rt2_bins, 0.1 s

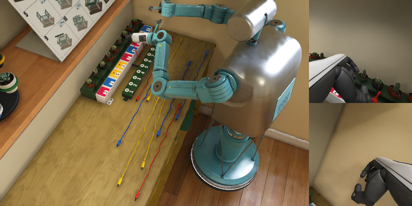R 728 -132 1018, 48 -21 -85, 40 -81 43, 11, tips 17 29 107, 18 66 107, 6 44 74. L 719 111 960, 74 -34 -58, -49 -86 -12, 27, tips 16 -17 106, 16 -76 107, 6 -44 74. Base. Camera -189 966 2035, 39 -44 -81, -75 -66 0

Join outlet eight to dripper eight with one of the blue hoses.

0 124 131 125 120 137 136 224 128 128 128 128 128 128 128 128 128 125 138 129 139 135 123 182 128 128 128 128 128 128 128 128 128 128 128 128
